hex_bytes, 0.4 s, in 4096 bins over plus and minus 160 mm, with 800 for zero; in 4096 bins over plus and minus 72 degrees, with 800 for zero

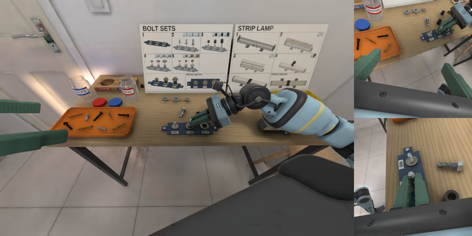R 60 339 288, -82 57 -1, -1 0 100, 8. L -230 152 131, 45 64 62, 82 -3 -57, 110. Base. Head -20 48. Camera 1177, 0 74 67, 100 0 0

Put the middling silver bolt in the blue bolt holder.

7A37FB83A800800800F28800800800800800800000800800800800800
